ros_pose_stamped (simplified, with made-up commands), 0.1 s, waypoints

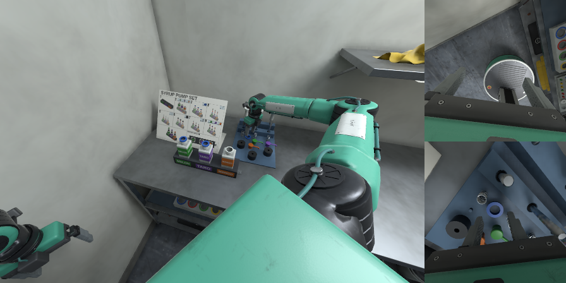R 484 -659 60, 1 0 -100, -5 -100 0, 46. L 436 231 119, 0 0 -100, 0 -100 0, 110. Base. Head -40 44. Camera 117 -54 632, 55 -46 -70, -64 -77 0
right_pose: {position: {x: 0.4844, y: -0.6594, z: 0.0603}, orientation: {x: 1.000, y: -0.023, z: 0.004, w: 0.001}}
right_gripper: {position: 0.0459}
left_pose: {position: {x: 0.4365, y: 0.2315, z: 0.1192}, orientation: {x: -1.000, y: 0.000, z: 0.001, w: 0.002}}
left_gripper: {position: 0.1100}
base: {forward: 0.0000, left: 0.0000, turn_left: 0.000}
head: {pan: -0.690, tilt: 0.771}

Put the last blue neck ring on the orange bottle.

right_pose: {position: {x: 0.4844, y: -0.6594, z: 0.0303}, orientation: {x: 1.000, y: -0.022, z: 0.007, w: 0.001}}
left_pose: {position: {x: 0.4363, y: 0.2323, z: 0.1186}, orientation: {x: -1.000, y: 0.000, z: 0.000, w: 0.001}}
base: {forward: 0.0010, left: -0.0003, turn_left: 0.001}
head: {pan: -0.686, tilt: 0.772}
